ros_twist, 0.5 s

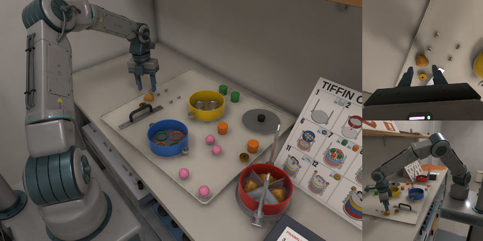R 497 357 65, -2 -7 -100, 59 -81 4, 49. Base. Camera 55 -482 668, 45 62 -64, 79 -62 -5

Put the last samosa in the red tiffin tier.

twist: {linear: {x: -0.001, y: -0.006, z: -0.076}, angular: {x: 0.03, y: -0.01, z: 0.01}}
gripper: {position: 0.049}
cmd_vel: {linear: {x: 0.000, y: 0.000}, angular: {z: 0.000}}
